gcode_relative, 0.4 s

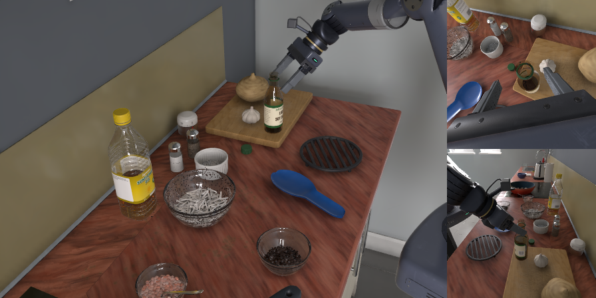R 675 -91 183, 38 57 -73, 84 -54 2, 82. Camera -86 838 757, 61 -56 -55, -70 -71 -5

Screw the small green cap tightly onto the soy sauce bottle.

G91 G1 X4.5 Y47.4 Z-13.2 A-23.7 B14.6 C12.7 S82.5
